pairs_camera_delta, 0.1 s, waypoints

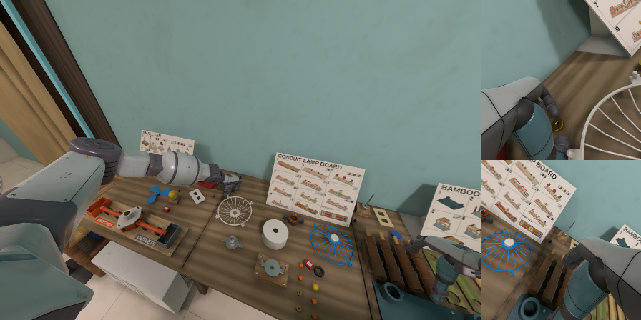R 557 335 491, -2 84 54, 34 -50 80, 119, tips 21 -14 152, 30 130 154, 6 130 154. L -48 200 993, 1 80 60, -64 47 -61, 22, tips 24 -28 134, 25 -88 135, 8 -54 93. Base. Camera 1553, 0 -80 -60

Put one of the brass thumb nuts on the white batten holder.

R: position x=+0 y=+1 z=+0 rotation rx=+0.3 ry=+0.0 rz=+0.0 thumb thumb_x=+0 thumb_y=+0 thumb_z=+0 index index_x=+0 index_y=+0 index_z=+0 middle middle_x=+0 middle_y=+0 middle_z=+0 | L: position x=+0 y=+1 z=+0 rotation rx=+0.3 ry=-0.3 rz=+0.3 grip=-6 thumb thumb_x=+0 thumb_y=-5 thumb_z=-1 index index_x=+0 index_y=+5 index_z=+0 middle middle_x=+0 middle_y=-1 middle_z=+0 | base forward=+0 left=+0 turn_left=+0.0
